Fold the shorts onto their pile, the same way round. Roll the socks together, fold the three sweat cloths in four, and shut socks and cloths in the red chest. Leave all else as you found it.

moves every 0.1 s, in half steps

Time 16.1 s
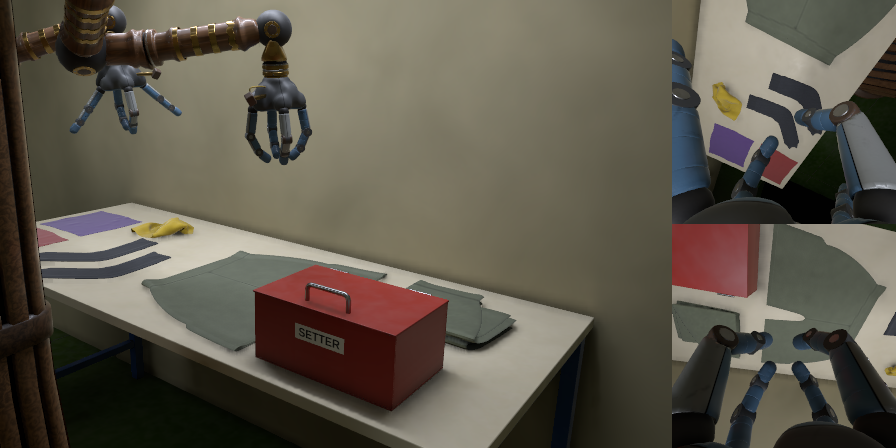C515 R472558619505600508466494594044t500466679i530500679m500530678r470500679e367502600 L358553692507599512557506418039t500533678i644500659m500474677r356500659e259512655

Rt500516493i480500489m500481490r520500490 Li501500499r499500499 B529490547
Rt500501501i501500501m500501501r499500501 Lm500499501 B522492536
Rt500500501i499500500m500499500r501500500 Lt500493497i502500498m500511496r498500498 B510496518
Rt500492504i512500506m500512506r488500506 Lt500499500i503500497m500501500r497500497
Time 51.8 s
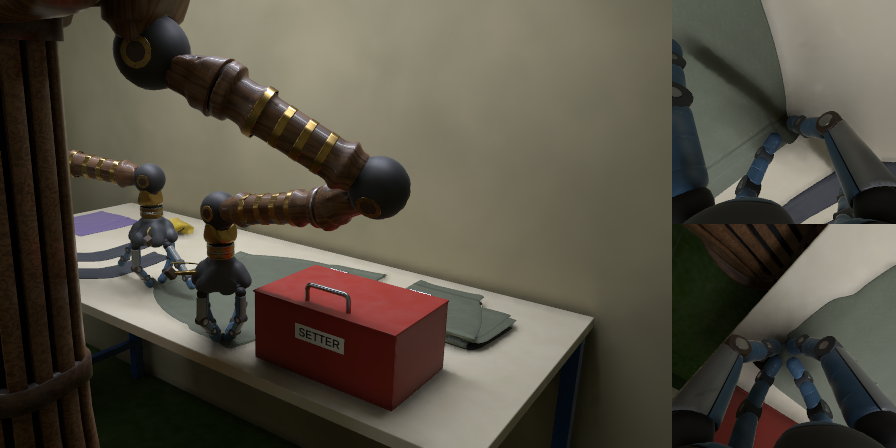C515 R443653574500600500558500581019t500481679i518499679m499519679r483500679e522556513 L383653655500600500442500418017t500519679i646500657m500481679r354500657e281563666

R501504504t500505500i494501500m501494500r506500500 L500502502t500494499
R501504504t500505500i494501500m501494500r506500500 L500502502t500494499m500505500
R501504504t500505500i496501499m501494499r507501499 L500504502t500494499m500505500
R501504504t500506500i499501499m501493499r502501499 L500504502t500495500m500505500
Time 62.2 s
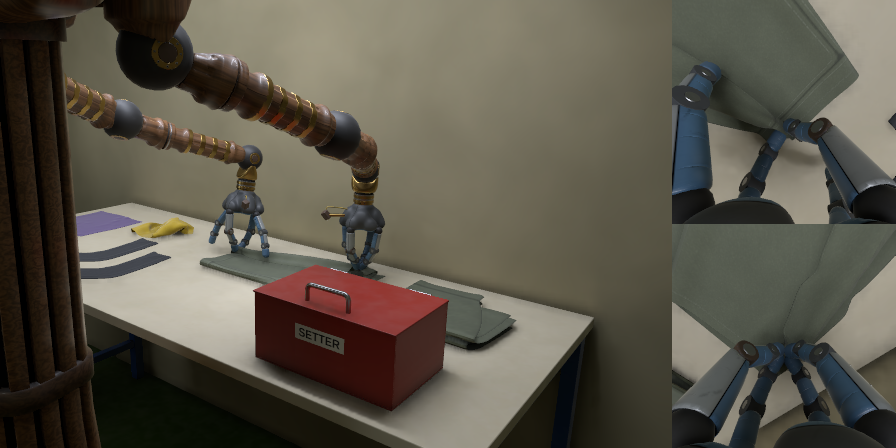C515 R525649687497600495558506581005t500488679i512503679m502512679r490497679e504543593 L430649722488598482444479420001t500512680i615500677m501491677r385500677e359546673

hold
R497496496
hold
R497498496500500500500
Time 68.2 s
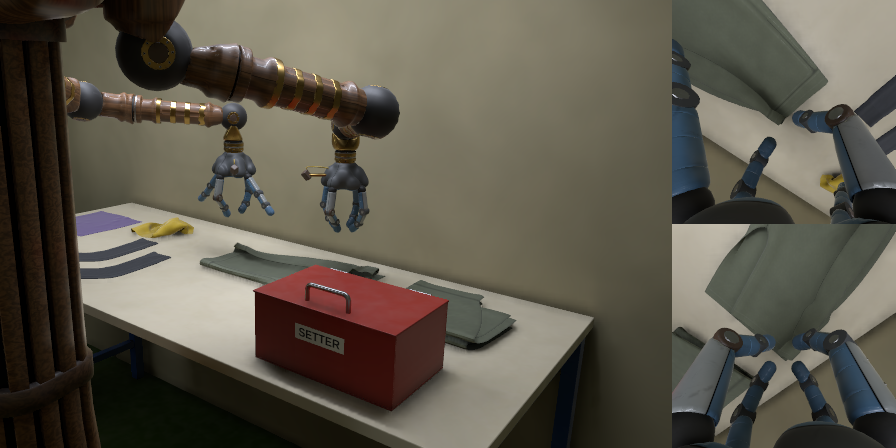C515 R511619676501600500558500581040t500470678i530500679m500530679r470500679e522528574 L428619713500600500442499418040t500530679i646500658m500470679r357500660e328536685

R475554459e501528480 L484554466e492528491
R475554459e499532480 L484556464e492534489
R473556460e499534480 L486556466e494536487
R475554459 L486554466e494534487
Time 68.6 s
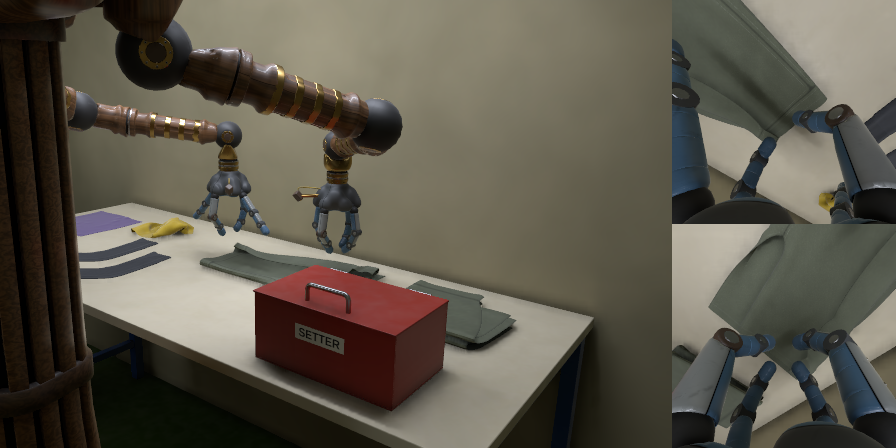C515 R506631667501600500558500581040t500470678i530500679m500530679r470500679e523534568 L426631705499600500442499418040t500530679i646500658m500470679r357500660e325542683

R475552459 L486552466e494532487
R478550461 L485550468e496528488
R486530476 L491530481e501518492
L495508495
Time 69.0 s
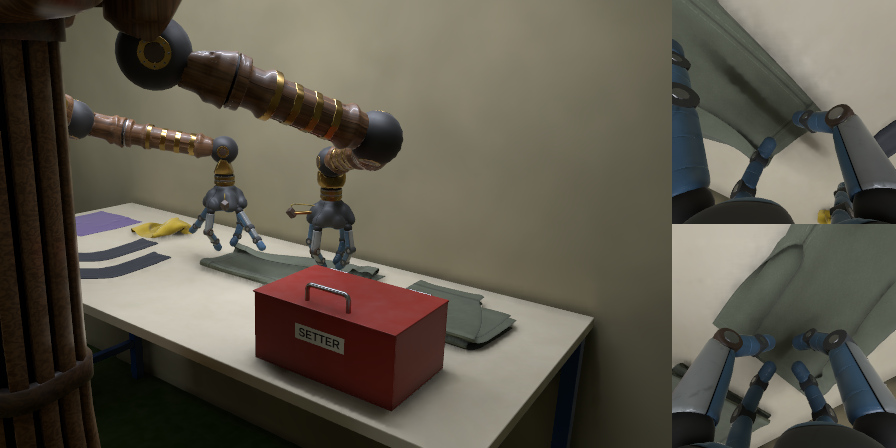C515 R503640661501600500558500581040t500470678i530500679m500530679r470500679e523540562 L424640700500600500442500418040t500530679i646500658m500470679r357500660e323548681

hold
hold
hold
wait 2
R498498500 L500498500
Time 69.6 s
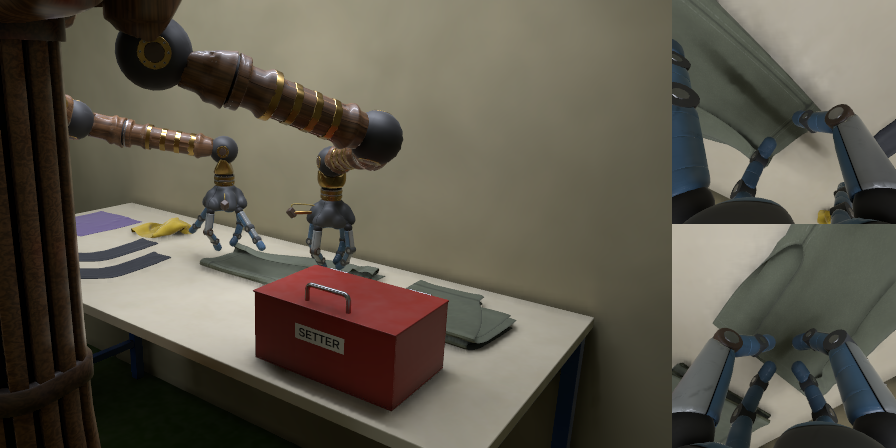C515 R503640661500600500558500581040t500470678i530500679m500530679r470500679e523540563 L424640700500600500442499418040t500530679i646500658m500470679r357500660e323548681

hold
hold
hold
R500510498 L496510499
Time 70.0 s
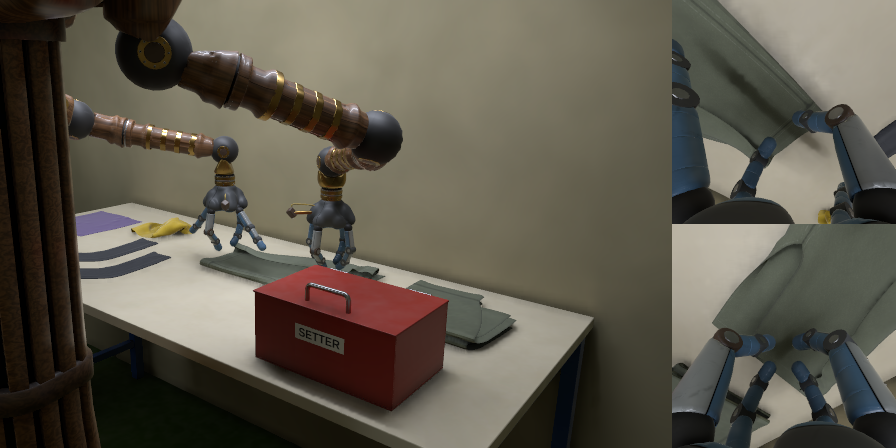C515 R503640661500600500558500581040t500470678i530500679m500530679r470500679e523540563 L424640701500600500442500418040t500530679i646500658m500470679r357500660e323548681

R500522498 L496522499
R498526498 L498528498
R496526499 L498526498
R496526499 L498526498
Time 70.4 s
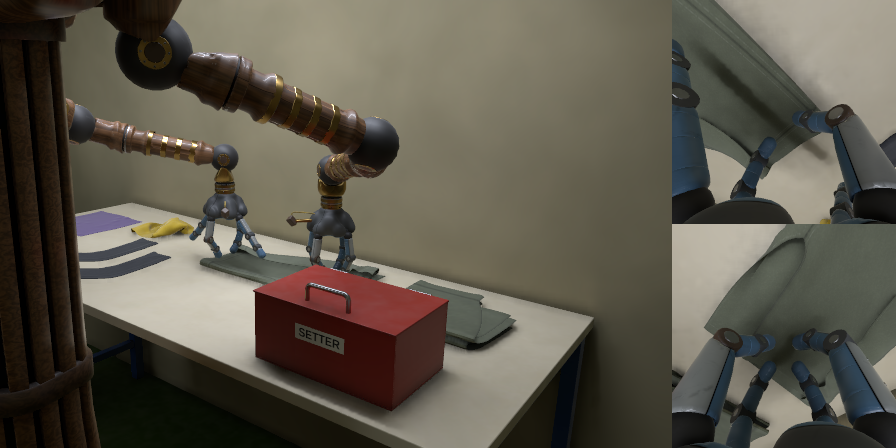C515 R503647661500600500558500581040t500470678i530500679m500530679r470500679e522543563 L424647700499600499442499418040t500530679i646500658m500470679r357500660e324551680

R498524498 L498526498
R498524498 L498526498
R498524498 L498522498
R498514498 L498514498
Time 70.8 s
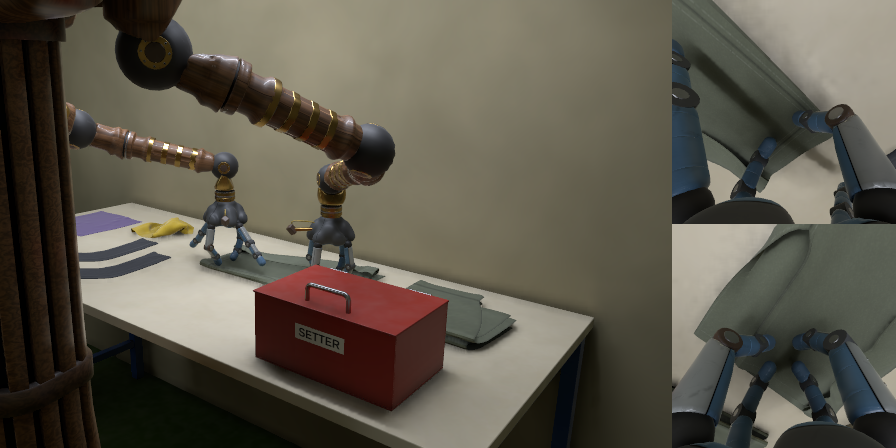C515 R503652661500600500558500581040t500470678i530500679m500530679r470500679e520547564 L424652700499600499442499418040t500530679i646500658m500470679r357500660e325554678

hold
hold
hold
R495498495 L497498494e505494503
R490498489e500496502 L495498493
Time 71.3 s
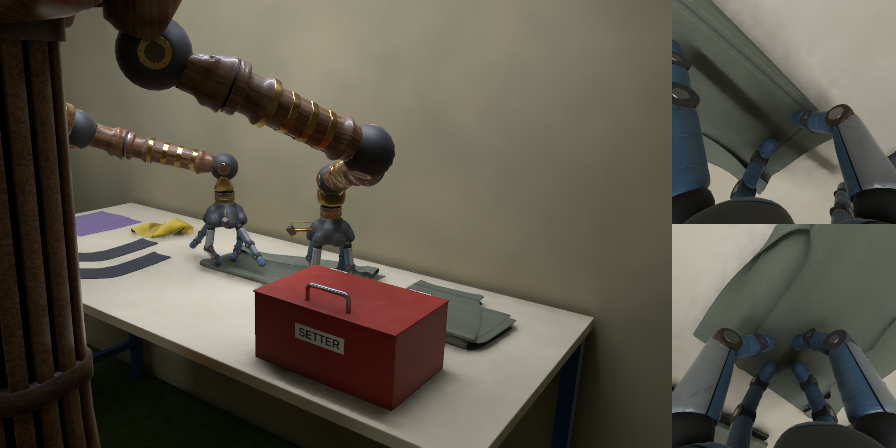C515 R503652661500600500558500581040t500470678i530500679m500530679r470500679e520547563 L423652700500600500442500418040t500530679i646500658m500470679r357500660e325554678

R490498487 L492498491
R490498487 L490498489
R488500486t500500501 L490500489
R490498485 L492500491
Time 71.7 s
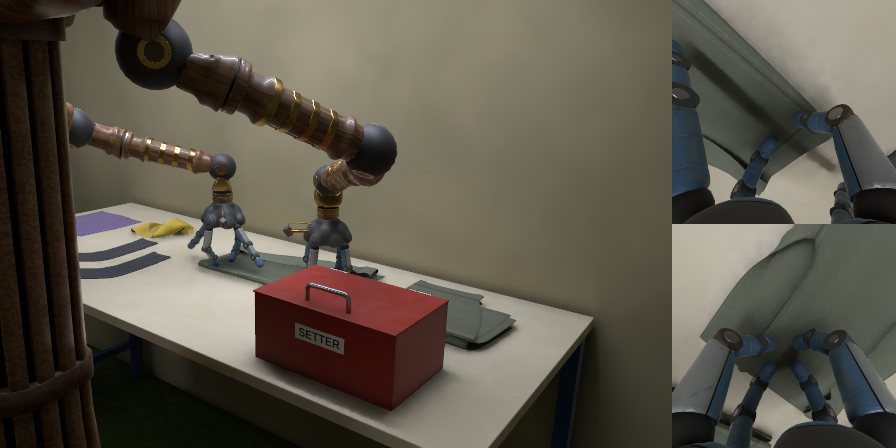C515 R501652658501600500558500581039t500471678i530500679m500530679r470500679e521547562 L422652698500600500442500418040t500529679i646500658m500470679r357500660e323554678

R492498485 L492500491m500500501
R490498487 L492498491
Rt500499501 L495498493t500501501
R495498497 Lm500501500
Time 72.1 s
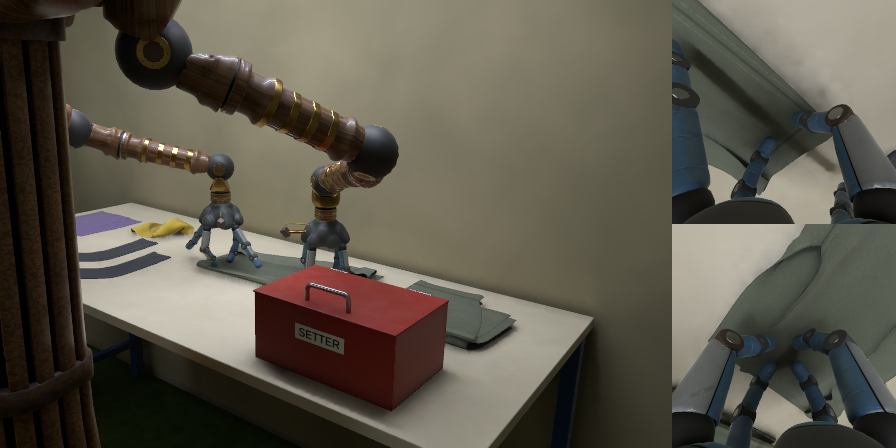C515 R499652656501600500558500581039t500471679i530500679m500530679r470500679e521547560 L421652697500600500442500418040t500529678i646500658m500470680r357500660e322554678

Rt500499500
Rt500499500
R498498498 Lm500501499
R495498493t500499500 L495498497
R490498487 L493500493
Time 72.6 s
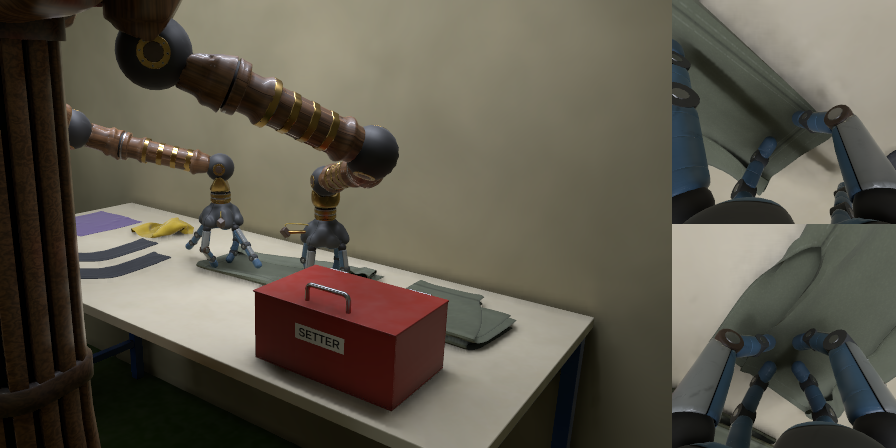C515 R499652655500600500558500581040t500470679i530500679m500530679r470500679e521547559 L421652697500600500442500418039t500529679i646500658m500471679r357500660e322554678

R488498486 L492500491
R490498485 L492498491
R489498483t500501500 L493498493m500499500
R487498484 L493500493t500502500
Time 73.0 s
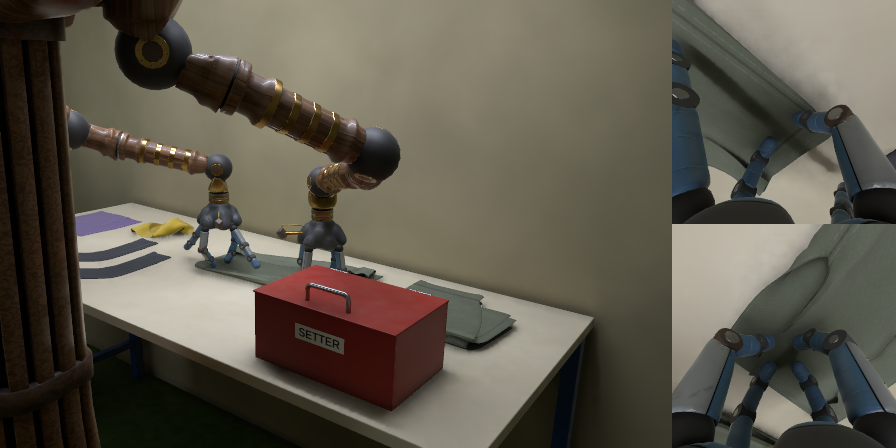C515 R497652652501600500558500581040t500470679i530500679m500530679r470500679e522548556 L420652695500600500442500418039t500529679i646500658m500471679r357500660e320555678

R488498486e502498500 L493500493
R488498486 L493500493
R490498485 L493498493t500502501
R488498486 L492498491
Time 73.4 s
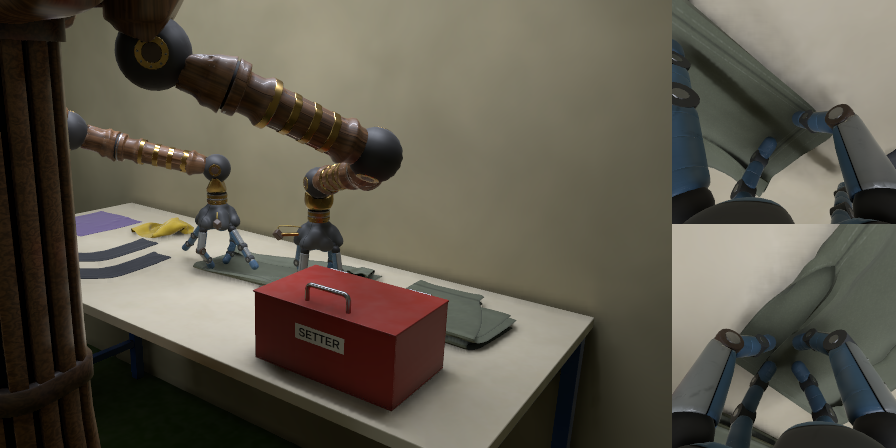C515 R495652649501600500558500581039t500471679i530500679m500530679r470500679e523548554 L419652694500600500442500418039t500530678i646500658m500471678r357500660e319555678

R488498486 L494498491
R490498485 L495500493m500499501
R492498491 L495500497
hold
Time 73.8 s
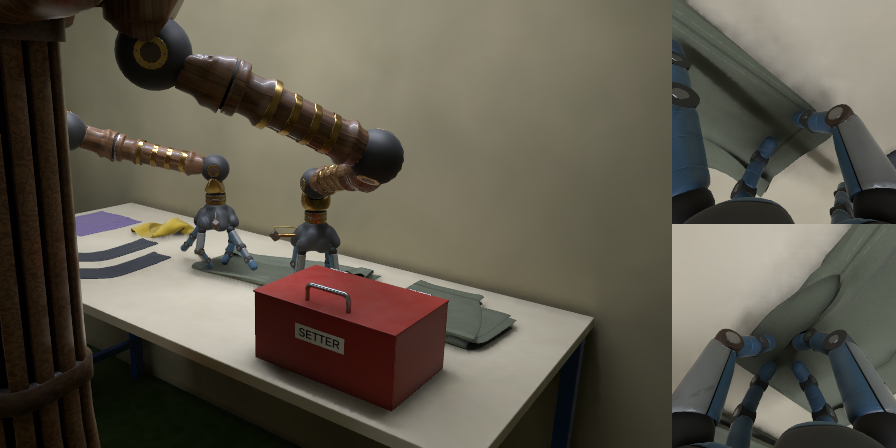C515 R493652647501600500558500581040t500471679i530500679m500530679r470500679e523548553 L418652693500600500442500418039t500530679i646500658m500470679r357500660e318556677

hold
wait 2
Rt500505500i495500500m500496500r504500500
R500498502
Rt500506500i495500500m500495500r505500500
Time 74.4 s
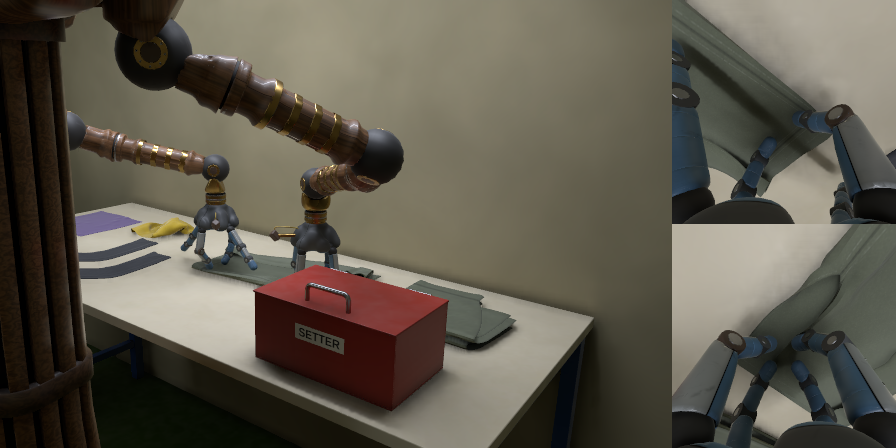C515 R493652647500600500558500581034t500474679i527500679m500528679r472500679e523548553 L418652693500600500442499418039t500530679i646500658m500471679r357500660e318556677

R500500502t500506500i495500500m500495500r505500500
R500498502t500505500i495500500m500495500r505500500 Lm500499500
R501498504t500506500i494500500m500494500r505500500 Lt500502501
R501498504t500506500i494500500m500494500r505500500
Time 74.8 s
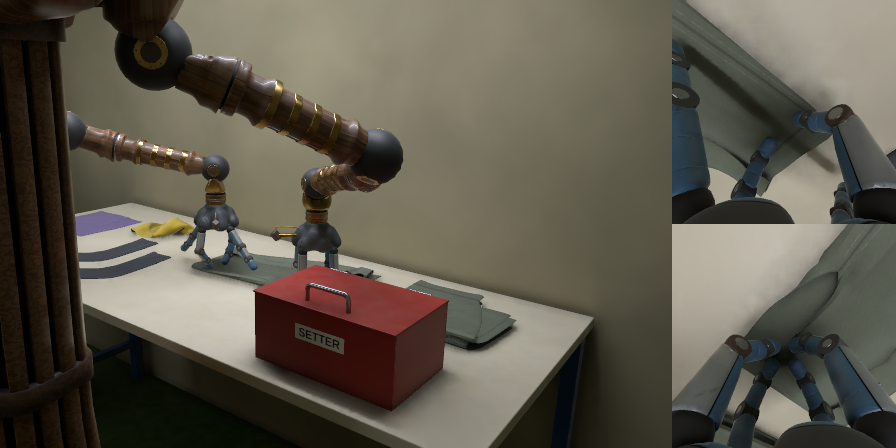C515 R494652648500600500558500581023t500481679i522500679m500523679r478500679e523548553 L418652693500600500442499418039t500530679i646500658m500471679r357500660e318556677

R500498502t500506500i494500500m500494500r505500500
R500498502t500506499i494500499m500493499r505500500
R500498502t500506499i493500499m500493499r505500500
R500498502t500505500i494500500m500493499r506500500
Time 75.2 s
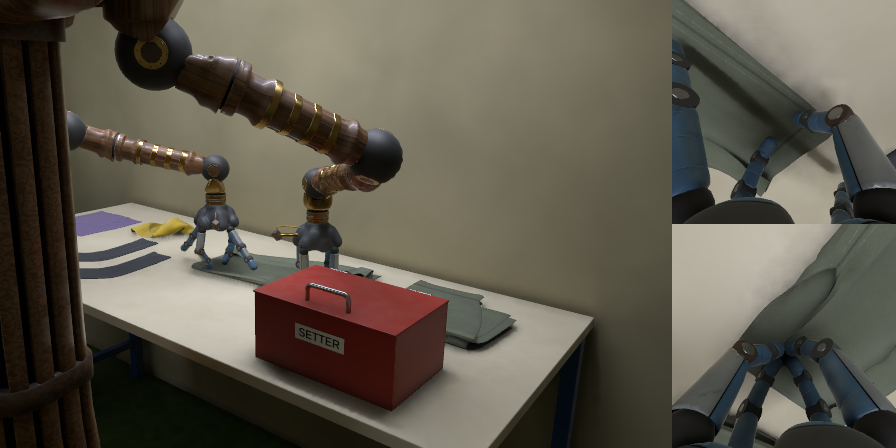C515 R494652649500600500558500581009t500488679i515500679m500517680r483500679e523548554 L418652693500600500442499418039t500530679i646500658m500471679r357500660e318556677

R500498502t500504500i495500500m500494499r506500500
Rt500505500i494500499m500493499r506500499
Rt500506499i492500499m500493499r507500499 Lm500498501
Rt500507500i492500500r507500499
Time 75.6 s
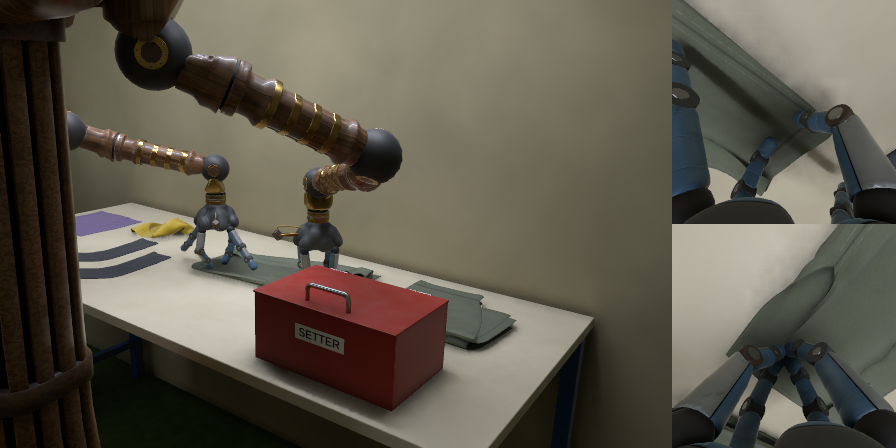C515 R494652649500600500558500581001t500492680i513500681m500512680r487501680e523548554 L418652693500600500442499418040t500530679i646500658m500471679r357500660e318556677

Rt500507500i490500500m500492501r508499499
Ri489500498m500491500r510499500
Rm500490498r512499498 Lt500501501
R498502500t500516493i479499490m500481490r519500489
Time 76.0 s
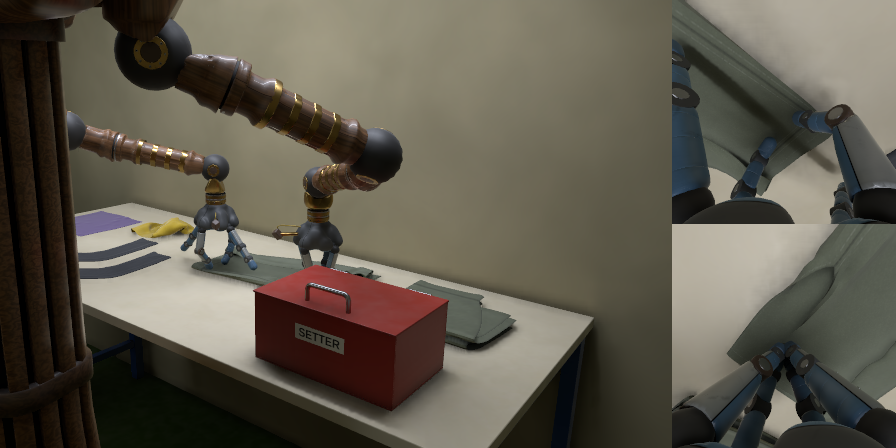C515 R494652649500600500558500581000t500491683i512500684m500511684r488500684e523548554 L418652693500600500442500418040t500530679i646500658m500470679r357500660e318556677

Rt500525487i466500481m500469481r531500479
Rt500532481i456500472m500460473r539500470 Lm501499500
hold
R498500498r539499472 Lt500502500
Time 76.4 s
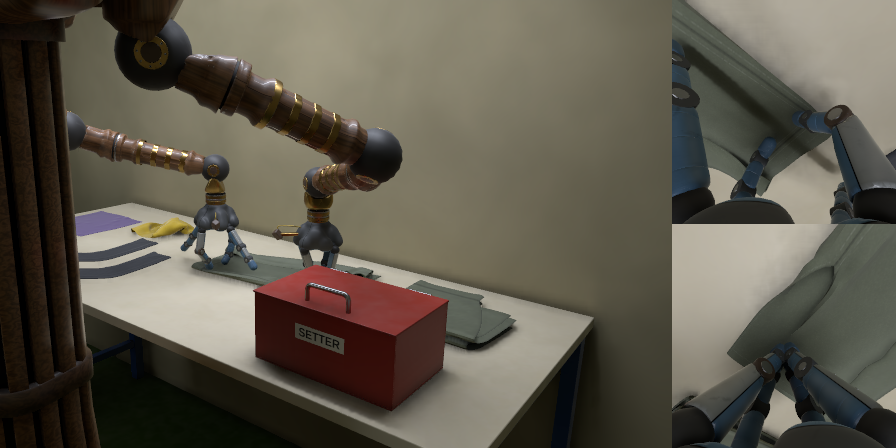C515 R495652649501600500558500581000t500493682i510501684m500509683r489500683e523548554 L418652693500600500442499418040t500530679i646500658m500470679r357500660e318556677

R495494497 Lm500499500
R495486495
R495480495e505488503
R495478495
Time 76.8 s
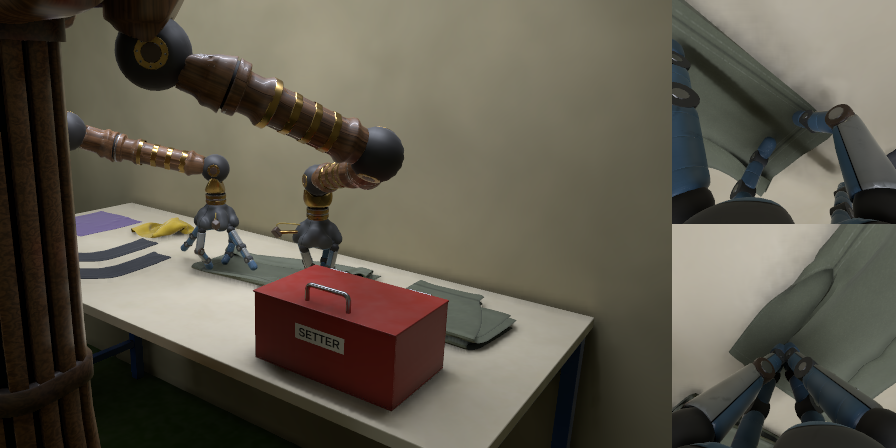C515 R494650649501600500558500581000t500493682i510501684m499509683r489500683e524547554 L418652693500600500442499418040t500530679i646500658m500470679r357500660e318556677

R493478493
R495480493 Lm500500501
hold
R498496498t500505498i494499497m501496497r505500496
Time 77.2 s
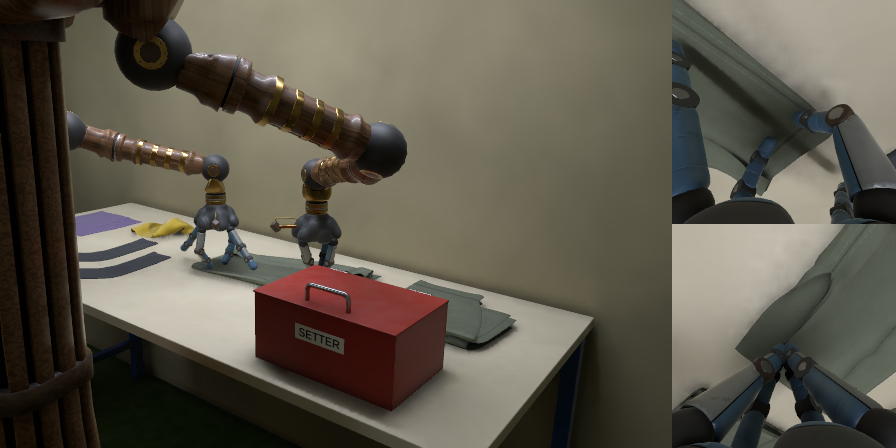C515 R493646648501600500558500581000t500493682i510501684m499509683r489500683e525545553 L418652693500600500442499418040t500530679i646500658m500470679r356500660e318556677

Rt500501496i496499495m501497496
Rt500502496
Rr507499496 Lm499500500
Rm500495497 Lt500501501
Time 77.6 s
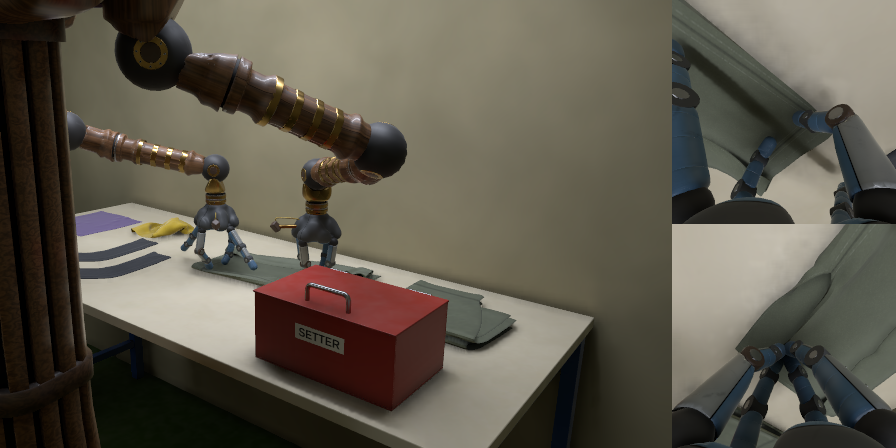C515 R493646648500600500558500581000t500491681i513500682m500510681r487500682e525545553 L418652693500600500442499418040t500530679i646500658m500470679r356500660e318556677

Rt500505497i490500495m500493496r509500495
Rm500492496r510500495
Rr509500495
Rm499493496
R496488501t500501498i494500496m499496497r505500496 L496490499
R492476503t500488502i505499498m499508499r495500498 L496476499t500501500m500499499
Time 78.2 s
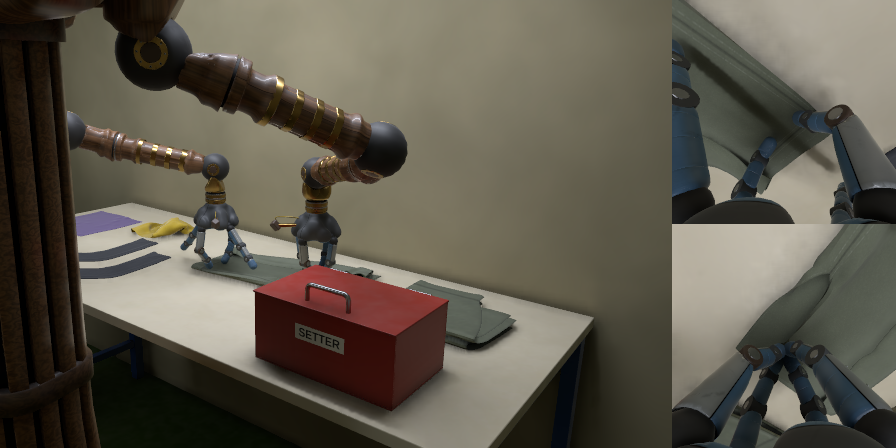C515 R493645648500600500558500581001t500490680i513500682m500510681r487500681e525545553 L418651693499600500442499418040t500530679i646500658m500470679r356500660e318555678

R492468503t500484499i516500499m500517500r486501498 L498470498m500500499
R492468501t500485500i515500498m500515498r481501501 L498468498e501482508
R492468503t500489498i512500499m500513499r488500500 L498468498t500499499e499482508
R490468504t500495499m500506499 L500468500t500499500e503486508
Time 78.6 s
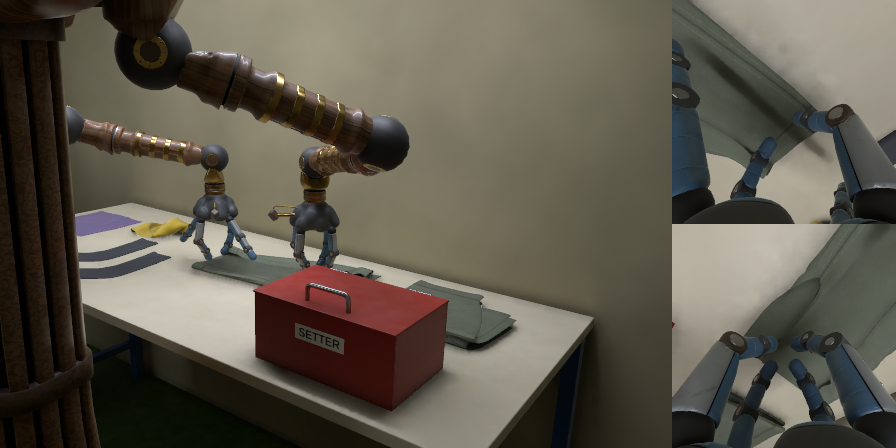C515 R492638649501600500558500581032t500473679i527500679m500525679r472501680e526542553 L418644693500600500442500418040t500530679i646500658m500470678r356500660e317552679

R489454508500498500500e505476517 L500454498e502480510
R486434512500494500500e506464523 L499432494e496470513
R482422517500492500500t500501500e506460525 L496420490e496466515
R482420517500492500500e504462528 L496420490e496466515
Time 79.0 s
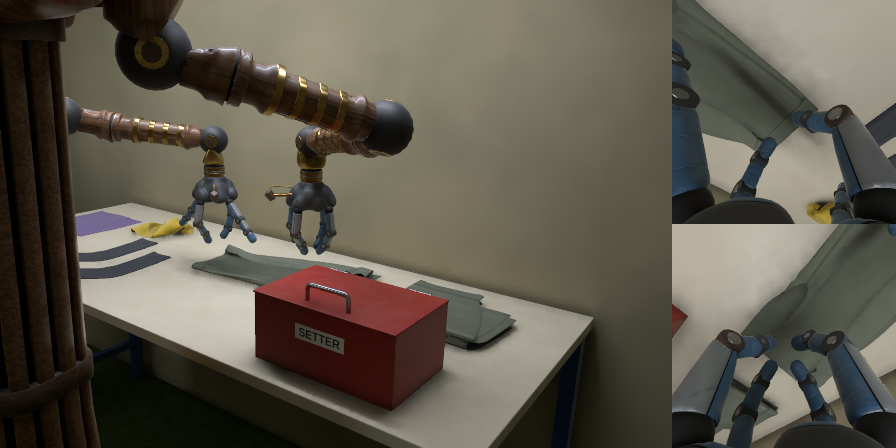C515 R489623652501600500554499584035t500473679i528500679m500527679r472500679e527535556 L418629691500600500442500418040t500530679i646500658m500470678r356500660e315546682

R482420517498492500500i499500500e502462528 L497420492e500466514
R484420517498492500500e500460528 L497418492e502464514
R483420519500492500500e500460528 L499418492e502464512
R482420517500494500500e499460529 L498420490e504464512
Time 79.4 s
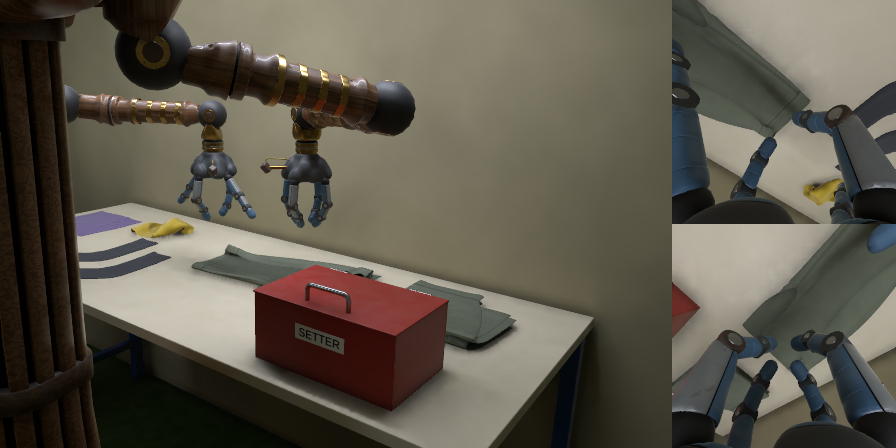C515 R486606656501600500549499587035t500473679i527500679m500527679r472500679e528525561 L418611690500600500442500418040t500530679i646500658m500470678r356500660e313538685

R482420517500494500500e499460529 L496420490e504464512
R482420517498492500500e497462529 L497420492e506464511
R482420517498492500500e495462529 L499418492e508462511
R484422517500492500500e494460527 L498420490e510460511
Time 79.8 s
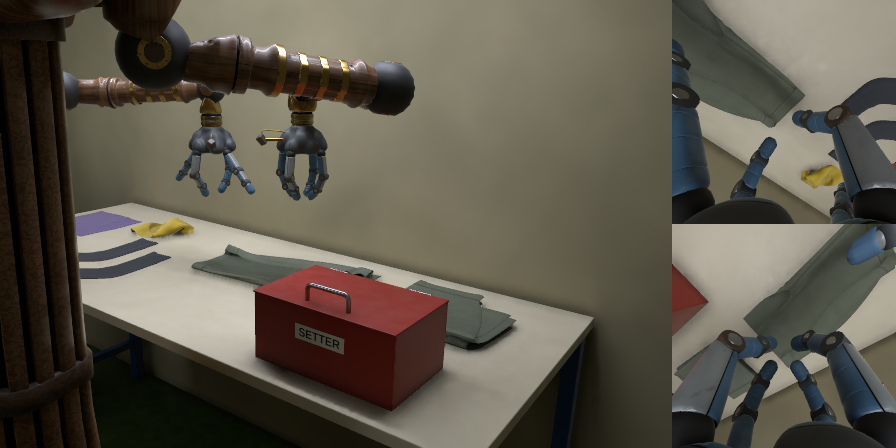C515 R482588660501600500544500590035t500473679i527500679m500527679r472500679e528516566 L418594688500600500442500418040t500530679i646500658m500470678r356500660e313529688

R488446512e495470521 L499444492
R494478503e496490513 L497478496
hold
hold
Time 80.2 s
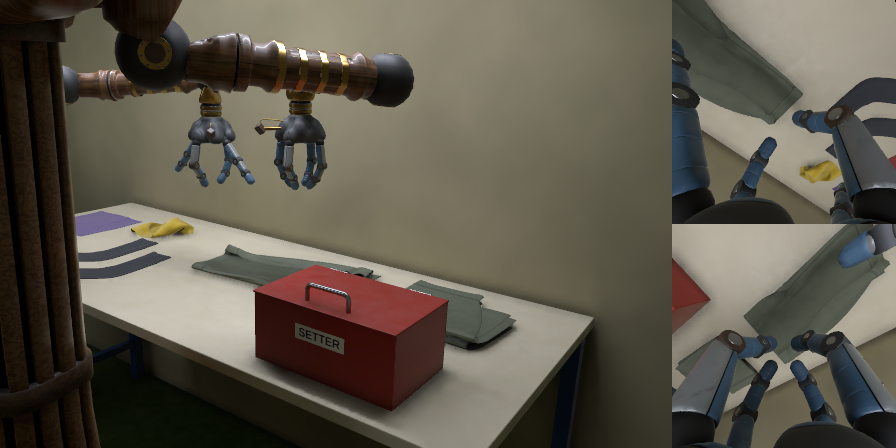C515 R482584661501600500543500590035t500473679i527500679m500527679r472500679e528512568 L418589688500600500442500418040t500530679i646500658m500470678r356500660e314526689

hold
R498498498 L498498498
Rt500498501i503500501m500501501r498500500
Rt500483505i524500507m500516505r477500506
Rt500459508i555500508m500544508r446500507
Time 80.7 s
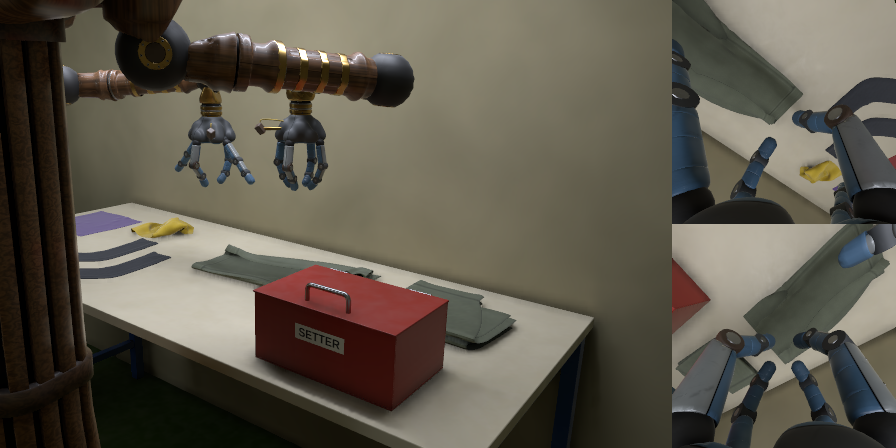C515 R482584661501600500543500590051t500464682i538500683m500535682r462500683e528512568 L418589688500600500442499418040t500530679i646500658m500470678r356500660e314526689

Rt500436503i595500491m500561504r405500491
Rt500444498i591500478m500560498r409500478
Rt500459493i562500475m500546492
Rt500477494i528500483
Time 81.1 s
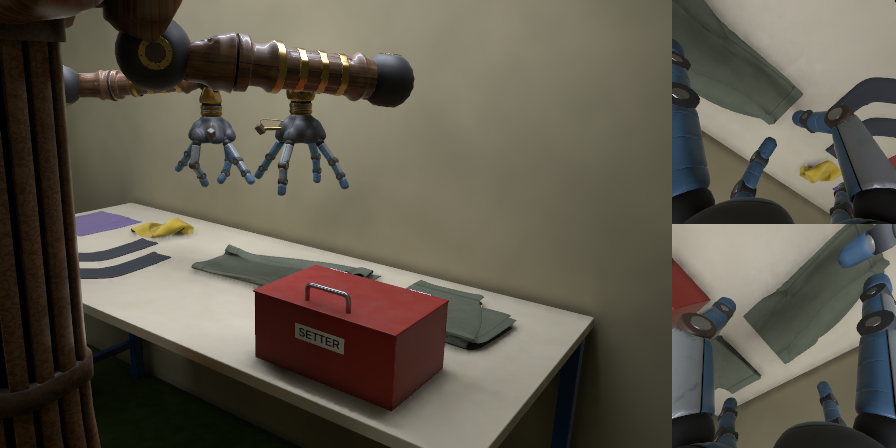C515 R482584661501600500543500590183t500399682i635500667m500602682r366500667e528512568 L418589688500600500442499418040t500530679i646500658m500470678r356500660e314526689

Rt500486496i510500492r486500489
Ri507500494r491500493
hold
Rt500505500i509500492m500499500r496500497
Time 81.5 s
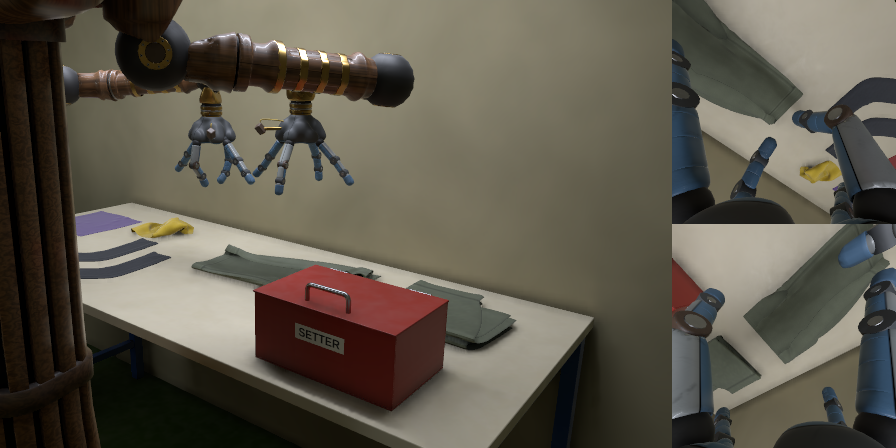C515 R482584661501600500543500590195t500388679i637500665m500609679r355500658e528512568 L418589688500600500442499418040t500530679i646500658m500470678r356500660e314526689

R500504500t500514500m500493500 L502504500
R504512501m500489500 L504510501
R507516503500502500500t500510500m500489500 L507514503
R509516503t500506500m500490499 L507514503
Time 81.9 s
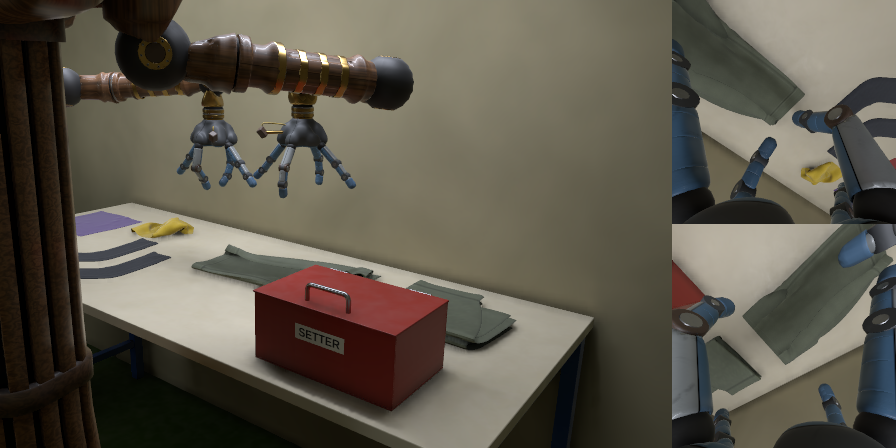C515 R483587662500600500544500590174t500404679i642500661m500597679r354500657e528513568 L419591689499600500442499418040t500530679i646500658m500470678r356500660e315527688

R507516503t500505500m500490499 L506514501
R507516503500502500500t500505500m500489500 L506514501
R507514503t500506500m500488500 L504514501
R507514503t500507500m500487500 L505514503
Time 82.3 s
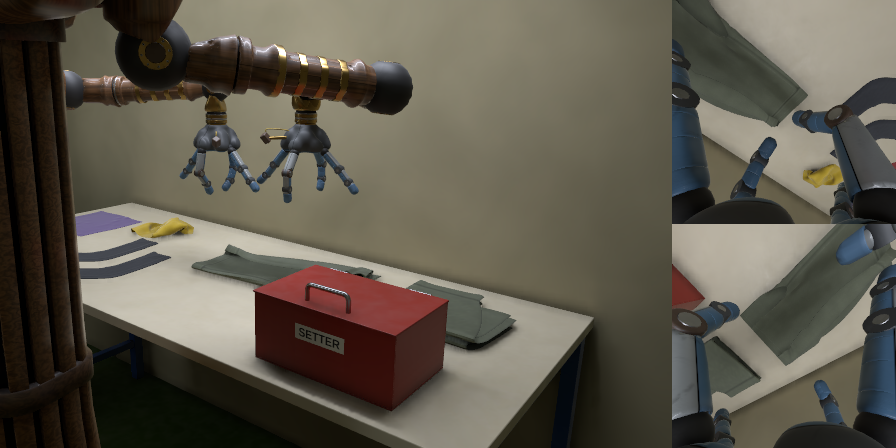C515 R485590663500600499545500589153t500411679i642500661m500584679r354500657e527516568 L421595689499600500442499418040t500530679i646500658m500470678r356500660e317529688

R507516503500502500500t500508500m500488500 L505514503
R507516503t500508500m500488500 L506514501
R507514503502502500500t500508500m500488500 L506514501
R507514503t500508500m500488500 L506514501
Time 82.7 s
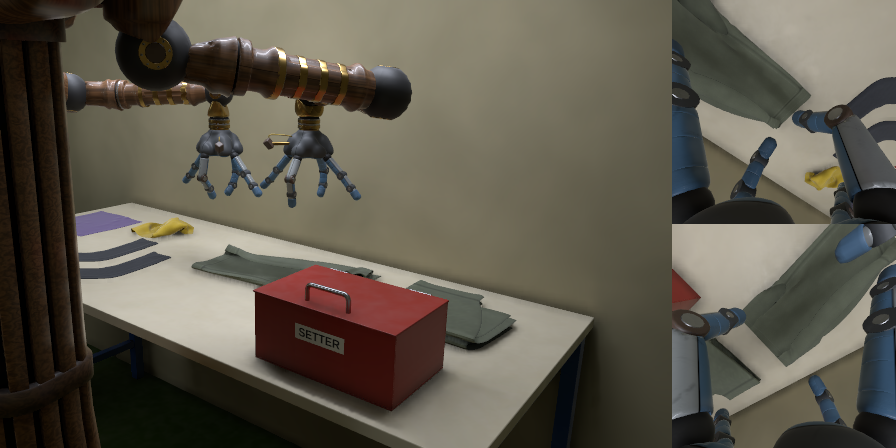C515 R487594664500600500546500589129t500421679i642500661m500569679r354500657e527518568 L423598690499600500442499418040t500530679i646500658m500470678r356500660e318530687

R507516503500502498500t500508500m500488500 L506514501
R507516503t500508500m500488500e495504509 L507514503
R507514505500502500500t500508500m500488500e495504509 L505514503
R507514503t500511500m500488500e495510507 L505512503
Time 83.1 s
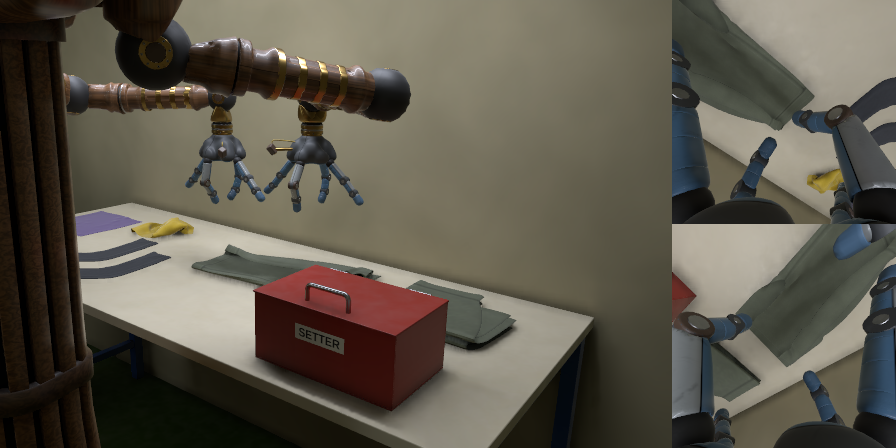C515 R489598665500600499547501588105t500430679i642500661m500556679r354500657e527519568 L424602691499600499442499418040t500530679i646500658m500470678r356500660e320532687

R505516503502502500500t500512500m500488500e495510507 L507512503
R507516503t500512500m500488500 L506514501
R507514503500502500500t500512500m500488500 L504516501
R507514503500502500500t500513500m500488500 L504514501
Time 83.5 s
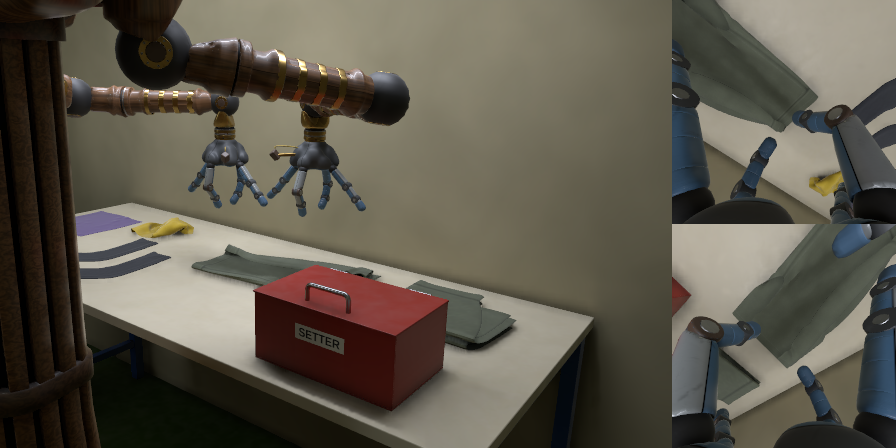C515 R491602666500600499549501587076t500446679i642500661m500542679r354500657e526521569 L426605692499600500442499418040t500530679i646500658m500470678r356500660e322533686

R507516503t500513500m500488500 L507514503
R507516503500502500500t500513500m500494500 L507514503
R507514503t500513500m500494500 L506514501
R507514503t500513500m500496500 L504512501e512500500
